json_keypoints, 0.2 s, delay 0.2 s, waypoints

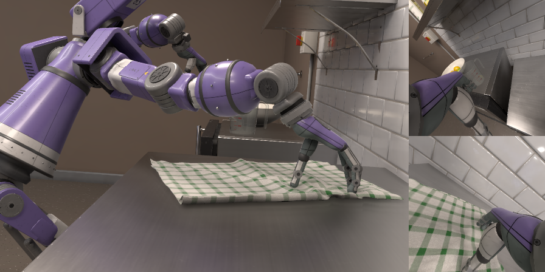R 173 -866 925, -1 -4 -100, 63 -77 2, 94, tips 15 -9 124, 21 102 125, 4 98 126, -13 100 122. L 476 -96 1074, 0 0 -100, -100 0 0, 96, tips 15 12 123, 21 -106 124, 4 -106 125, -13 -107 122. Camera -613 -1390 1144, 66 74 -15, 75 -66 6
{"right": {"points": [174.2, -862.1, 1045.3, 136.6, -822.2, 924.2, 208.8, -910.6, 926.5], "thumb": [14.8, -9.1, 123.9], "index": [20.8, 101.5, 125.4], "middle": [4.1, 98.5, 125.5], "ring": [-12.5, 100.3, 122.0]}, "left": {"points": [475.6, -95.6, 1193.6, 417.5, -95.7, 1073.6, 533.5, -95.6, 1073.5], "thumb": [15.1, 12.0, 123.1], "index": [21.1, -105.7, 124.2], "middle": [4.0, -106.2, 125.3], "ring": [-12.5, -106.9, 121.6]}}

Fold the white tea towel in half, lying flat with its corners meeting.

{"right": {"points": [174.5, -862.2, 1045.7, 136.8, -822.1, 924.3, 209.6, -912.4, 927.3], "thumb": [15.7, -17.0, 121.2], "index": [20.8, 104.8, 124.7], "middle": [4.1, 106.3, 125.5], "ring": [-12.6, 107.0, 121.5]}, "left": {"points": [475.5, -95.7, 1193.6, 417.4, -95.8, 1073.6, 533.4, -95.7, 1073.5]}}
